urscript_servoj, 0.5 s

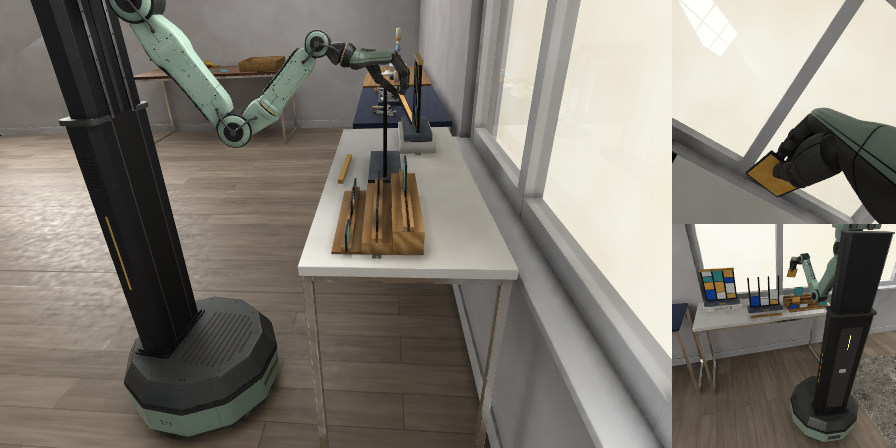R joints -16 24 112 -7 -69 10, 746 181 1156, 49 13 -86, 86 6 50, 0, tips 21 47 149, 28 67 150, 5 67 150, -16 67 145. Torso joints 710. Base. Camera 876 -1089 1381, -23 86 -46, 97 23 -5
servoj([-0.2711, 0.4260, 1.9555, -0.1177, -1.2108, 0.1732])
rq_move(254)
set_thumb([0.021, 0.047, 0.149])
set_index([0.028, 0.067, 0.150])
set_middle([0.005, 0.067, 0.150])
set_ring([-0.016, 0.067, 0.145])
set_torso([0.710])
set_base([0.000, 0.000, 0.0000])

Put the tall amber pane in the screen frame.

servoj([-0.4616, 0.5206, 1.9434, -0.2198, -1.3272, 0.3141])
rq_move(255)
set_thumb([0.022, 0.068, 0.141])
set_index([0.027, 0.057, 0.146])
set_middle([0.005, 0.060, 0.146])
